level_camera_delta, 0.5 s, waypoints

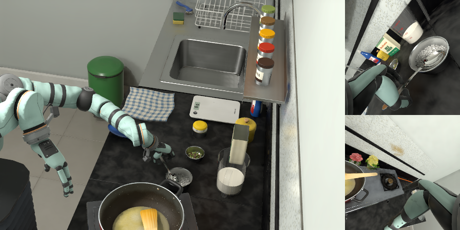R -232 895 870, 0 100 1, 67 1 -74, 81, tips 13 -10 103, 18 89 104, 3 90 105. L 40 1336 1414, 0 100 9, -92 3 -40, 7, tips 15 -25 90, 15 -53 92, 5 -37 62. Camera 1380, 3 61 79, 100 -6 0

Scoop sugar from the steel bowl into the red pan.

R500500500 L500500500500500500493t500496500i501509500m500500499
